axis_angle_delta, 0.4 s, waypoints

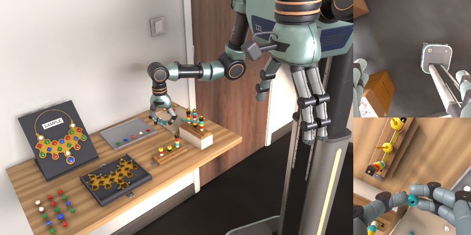R 418 -301 107, 0 0 -100, 81 -58 0, 6, tips 0 -14 129, 12 5 130, -12 13 131. L 349 384 496, 0 0 -100, 0 -100 0, 126, tips 0 75 145, 12 -74 147, -12 -74 147. Base. Camera 630 745 739, -22 -84 -49, -95 29 -8

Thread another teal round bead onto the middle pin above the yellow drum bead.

right position: 0.5 7.5 -0.1; rotation: -0.04 0.01 -1.00 2.5; gripper: 0.2; thumb: 0.0 0.1 -0.1; index: 0.0 0.1 0.0; middle: 0.0 -0.4 -0.1
left position: 0.0 0.1 0.0; rotation: -0.34 -0.94 -0.02 0.1
base: 0.0 0.0 0.0
